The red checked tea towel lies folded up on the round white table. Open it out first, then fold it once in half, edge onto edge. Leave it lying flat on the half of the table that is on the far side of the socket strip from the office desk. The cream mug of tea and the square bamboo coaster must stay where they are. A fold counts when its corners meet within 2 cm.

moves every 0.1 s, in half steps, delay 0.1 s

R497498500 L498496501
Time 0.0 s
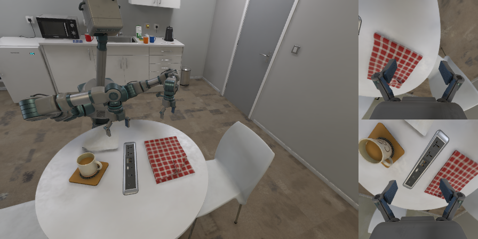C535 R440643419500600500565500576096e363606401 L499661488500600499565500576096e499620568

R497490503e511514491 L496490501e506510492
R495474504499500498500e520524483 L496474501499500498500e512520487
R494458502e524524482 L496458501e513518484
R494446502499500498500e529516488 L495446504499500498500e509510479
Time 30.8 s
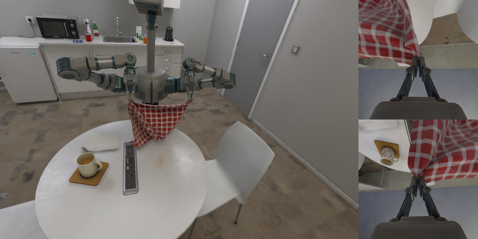C535 R447621459512579440598499518004e365586470 L533621475511579439598501519003e598605528

R536556425514500501500 L536558425515500503500
R536556425514500501500 L535556426515500503500
R535558423514500501500e530538467 L533556425514500501500
R533560425514500501500 L533558425513500502500
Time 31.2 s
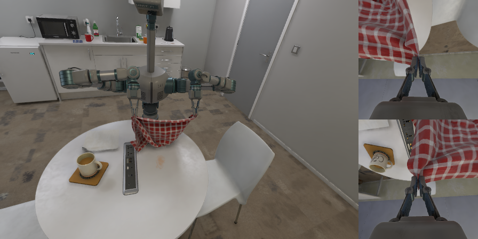C535 R456635443509587451598500518004e371597460 L541635458509586450598501519003e600613526

R533560428513500502500 L530560427510502502500
R531564429513500502500 L530562430508500501500
R530566430514498501500 L528562431508500501500
R528568431514498501500 L526562431508500501500
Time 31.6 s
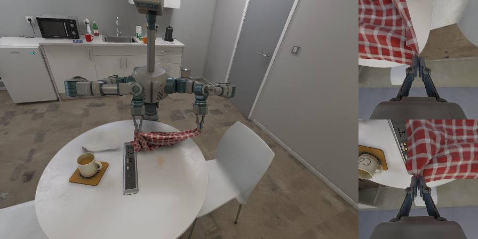C535 R463650426507592462598500518004e379605453 L548649442507591459598501519003e599620520

R528568431514500501500e543554474 L526562431508500501500
R528568431513500502500 L527562433508500501500e482518460
R527570430514500501500 L527562433508500501500
R527568433514500501500 L525560434508500501500
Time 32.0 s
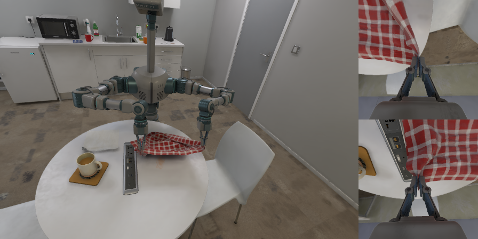C535 R470666411505596474598500518004e388616448 L554664427506594467598500519003e596625512

R525574434515500503500 L522566437508500501500
R525574434514500501500 L521566435506500500500
R523572441514500501500 L519564439506500500500
R520566446513500502500 L517558446508500501500
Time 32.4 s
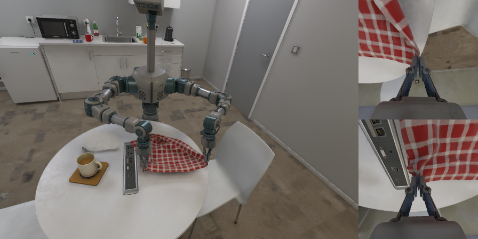C535 R476683397503599487598499518004e402626445 L560680413504597475598501519003e590630502

R515552459510500502500 L512544458506500500500
R510534471507500502500 L507528471503500500500
R504512486 L501508486e482502479
hold
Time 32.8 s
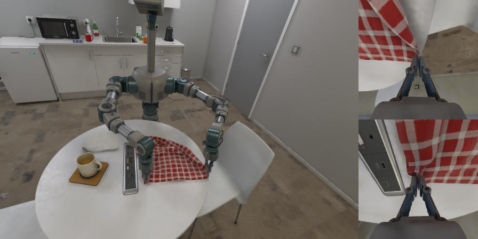C535 R479695388501600496598500518004e418634445 L562690405503598480598501519003e583635494

hold
hold
hold
hold
hold
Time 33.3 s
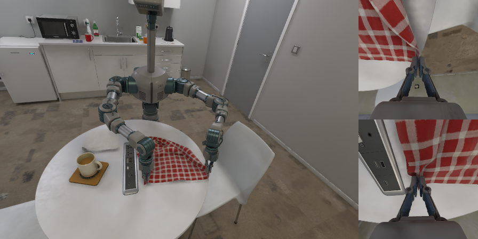C535 R479694388501600495598500518004e418634445 L562690404504598479598500519003e583634493

R497496503 L496494501
hold
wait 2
R497504503
R495512504500500500515
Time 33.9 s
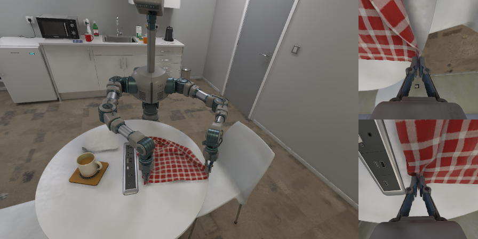C535 R479694388501600495598500518004e418634445 L562690404504598479598500519003e583634493

R497510505
R498502504500500500533
hold
R498496501
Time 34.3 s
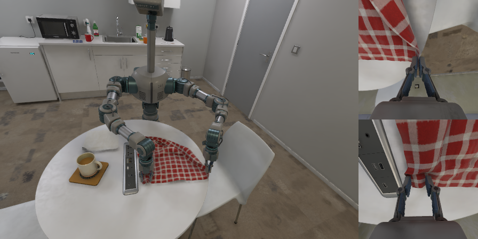C535 R479696388501600495598500518040e419635445 L562690404504598479598500519003e583634493

R497486503
R497474503
R497466503
R497466503
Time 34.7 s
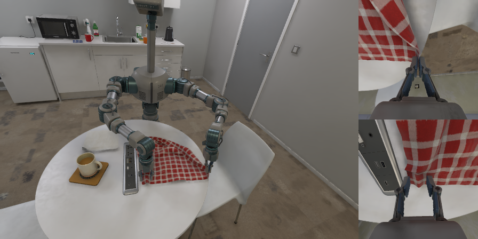C535 R479693388501600495598500518040e418634445 L562690404504598479598500519003e583634493

R497480503
R497492503
hold
hold
R514494504 L521492500
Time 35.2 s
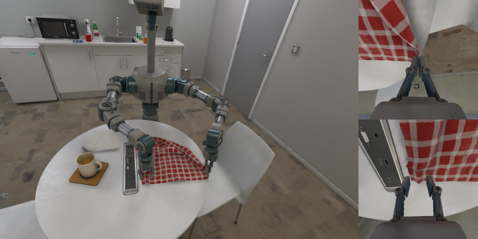C535 R479690388501600495598500518040e418632445 L562690404504598479598500519003e583634493

R531494505502500499500 L544488497497502500500
R542494506 L560486494496502498500
R543494508 L564488493496500498500
R538494507500500500500 L557488493
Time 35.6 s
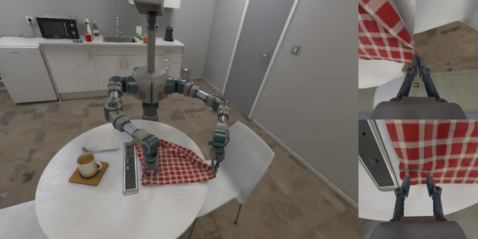C535 R486690389501600496598499518040e426632447 L572688403504597478598500518003e584634495

R526494506 L541488496497500497500
R512496505 L520490499
L506494500499500498500
hold
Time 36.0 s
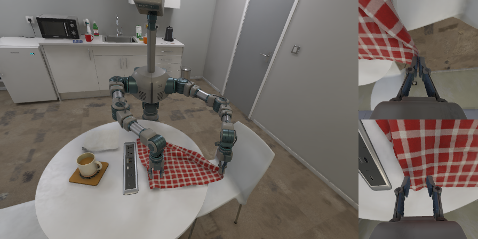C535 R492689389501600496598500518040e434632449 L580687402505597476598500518003e585634495

hold
hold
hold
L497494503
R495496507
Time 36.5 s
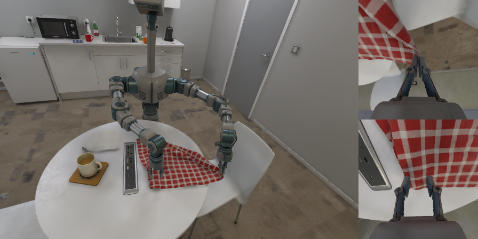C535 R492689389501600496598500518040e434632449 L580687401505597476598500518003e585634495

hold
hold
hold
R520500499493498498500 L490498501
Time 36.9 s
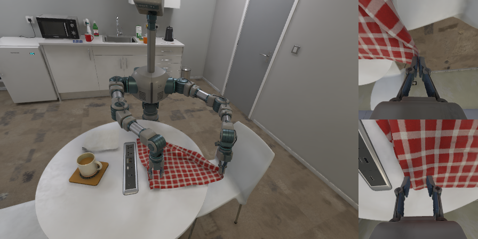C535 R492689389501600496598500518040e434632449 L580687401505597476598500518003e585634495

R546504495483496496497 L482500500
R569506494474492494500 L474500501
R576506494468490493500 L472500500
R564506495474492494500 L476500499e488498489
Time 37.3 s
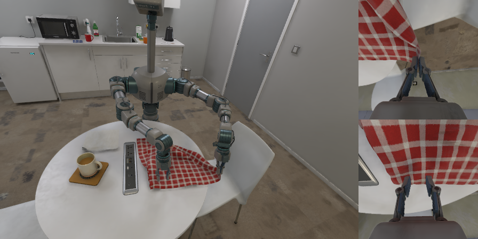C535 R505691387505598480597500524037e442633452 L576688401505597476598500518003e584635494

R544508497479494494500 L484498500
R523512499 L487496500
R508518504496498498500
R500518503
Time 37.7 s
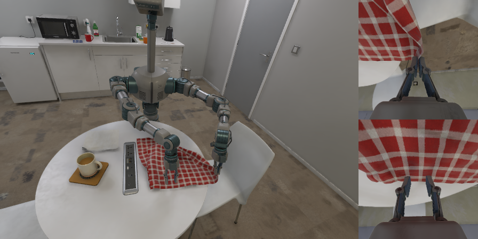C535 R512694386508595471597500526037e446635454 L573688401505597476598500518003e583634494

R497518505
R495510507
hold
L496498501
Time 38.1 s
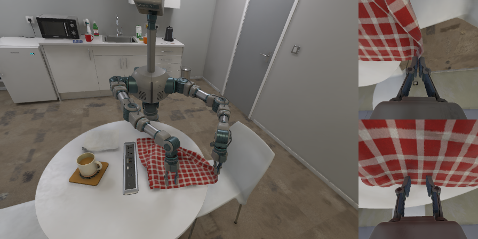C535 R512696386508595470596500527037e448637455 L573688401505597476598500518003e583634494

hold
hold
R495502504500502500500
R495500504500502503500
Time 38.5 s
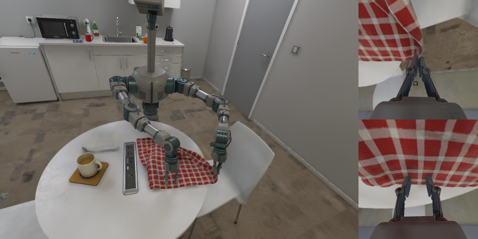C535 R512696386507595470597501526037e449637456 L573688401505597476598500518003e583634494

hold
hold
hold
R492500506500500500490
R494500508500500500490 L498496501
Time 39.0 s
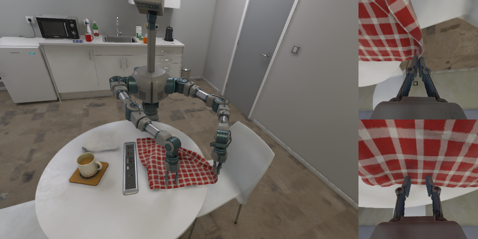C535 R512696386506595470597502526037e450637457 L573688401505597476598500518003e583634494

R492500506500500500490
R494500505500500500490
R495500507502500499490
R496502508500500497491
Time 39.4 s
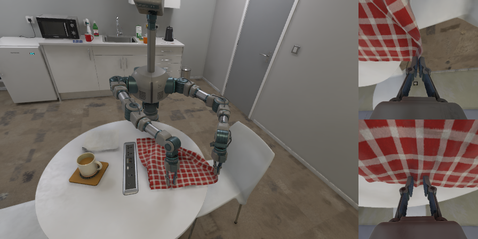C535 R512696386506595470597502526017e450637457 L573688401505597476598500518003e583634494

R495500507499500498492
R494500505500500500500
R494500505500500500495
hold
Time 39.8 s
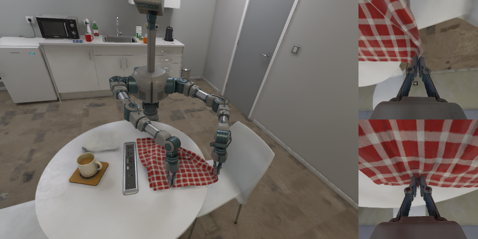C535 R512696386506595470597502526007e449637456 L573688401505597476598500518003e583634494

hold
hold
hold
hold
R494480508 L497488503
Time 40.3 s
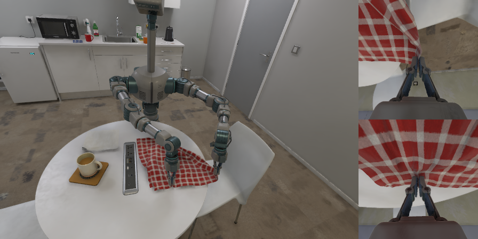C535 R512696386506595470597502526002e448637456 L573688401505597476598500518003e583634494

R491456511499500498500 L495480504
R488430513497500497500 L491470505498500501500
R489416515497500497500 L488464508497500500500
R489410515496500498500 L490460506
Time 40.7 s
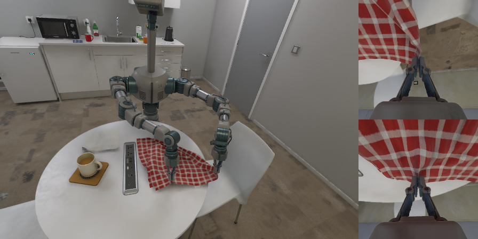C535 R511684388508594468597501526002e441629452 L572683401504597475598500518003e584632495

R489412515496500498500 L491462505497500500500
R489414512497498497500 L491464505
R491420511497498497500 L491466505
R492438509 L493474504
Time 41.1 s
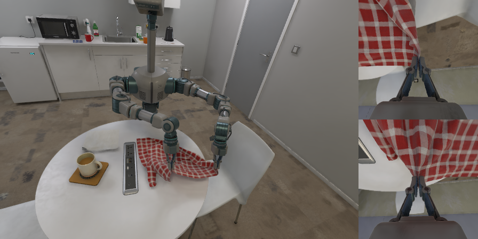C535 R510668390510593466596500527002e436621450 L571677402505596474598500518003e585630495

R494458508497500500500 L494482505499500498500
R497478505
L498494501
hold
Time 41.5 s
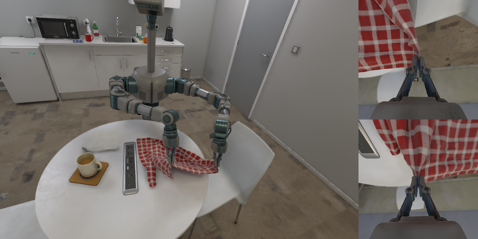C535 R509660390510593464596500527002e434616451 L570674402505596473598500518003e585629496

hold
L497496503
hold
hold
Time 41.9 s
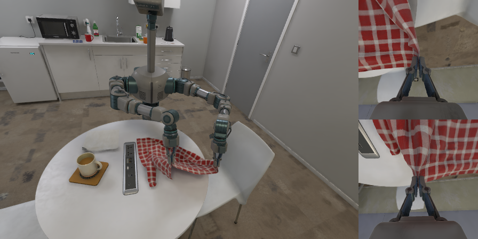C535 R509660390510593464596500527002e434616451 L570674402505596473598500518003e585629495

hold
hold
R496500501
R485516497 L497502503
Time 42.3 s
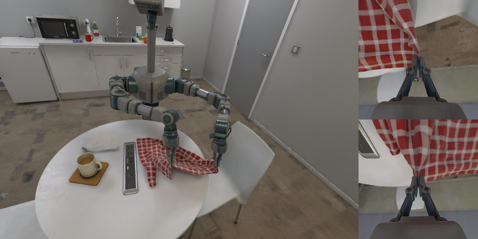C535 R509661390510593464596500527002e434616451 L570674402505596473598500518003e585629495

R478536495499498498500 L497508503498500501500
R497552500499494496500 L500514503
R525556505498488494500 L505516503
R554550512496486493500 L512516505
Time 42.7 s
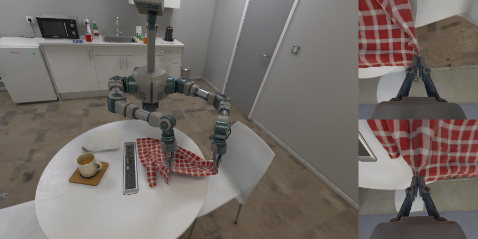C535 R509670389513592464595498530002e431620449 L570677402505596473598501518003e585630496

R571544516496484493500 L518514506
R574546516496484495500 L519516507
R568552516495484497500 L516516507e500504500
R557560515 L512514505
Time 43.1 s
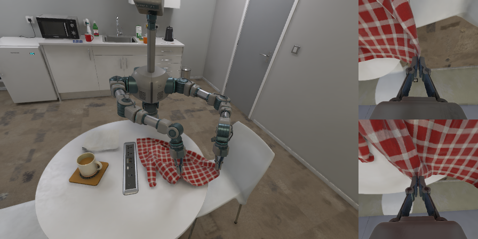C535 R524681392520591464591496541002e442627452 L574681403504596473598501518003e586632497

R544562512499496498510 L508510504
R527550511499500498504 L505510503
R515534508499500498524 L503504503
R502516506
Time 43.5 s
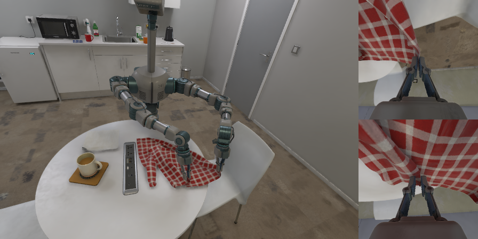C535 R533694393522591464590496543011e455636460 L577684403504596473598501518003e587632498

R495500507500500500532 L497496503
R490488503
R488480505
R477464501
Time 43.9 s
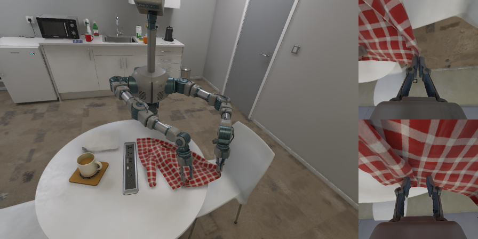C535 R534694393522591464590496544039e458637462 L577685403504596473598501518003e587633498

R462454495503500503500
R440468488505500506500
R425492482506500508500
R430504483506502508500
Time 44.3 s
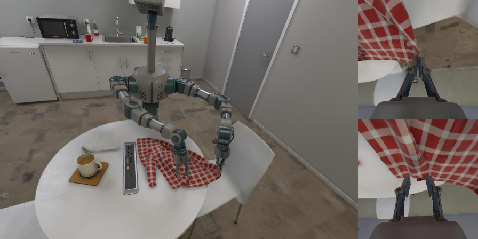C535 R522688390518593467590498543039e446633454 L577684404504596473598501518003e587633498

R451504489505502506500
R475500498504500505500
hold
hold
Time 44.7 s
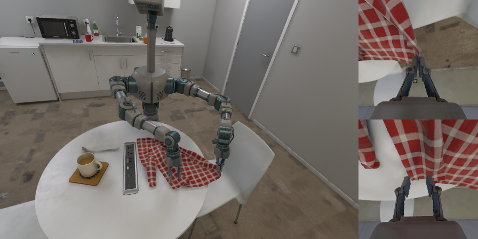C535 R516689388515594469590500543039e443633453 L577684404504596473598501518003e587633498

hold
hold
R493508495498488501500
R494520487500478503497
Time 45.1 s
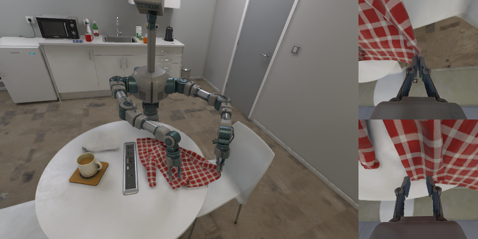C535 R516689388515594469590500544039e443633453 L577685404504596473598501518003e587633498

R495522488500480503500
R498516494500484503500
R494516500
R495516504
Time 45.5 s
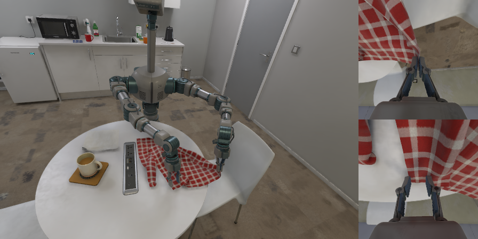C535 R516695385517595472583502556036e448636456 L577685403504596473598501518003e587633498

R494508505
hold
hold
hold
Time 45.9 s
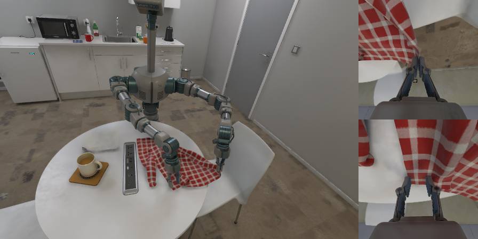C535 R516696384517595472583502556036e450638456 L577684404504596473598501518003e587633498

hold
R495502507500500500500
R495502507502498499490
R494502508502498499490
R492502509500500500490
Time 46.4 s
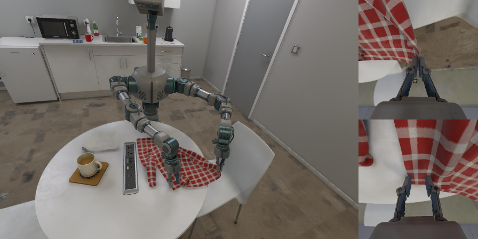C535 R516696385518595473582500557029e450638457 L577685404504596473598501518003e587633498

R494502508498502501490
R494502505500502500490
R494502505500500500491
R494502508500500500493
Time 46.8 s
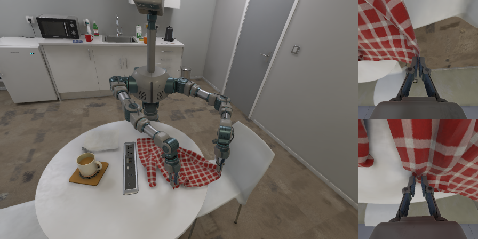C535 R516696385518595473583501556012e449638456 L577684404504596473598501518003e587633498

R494502508
hold
hold
R494502505
hold
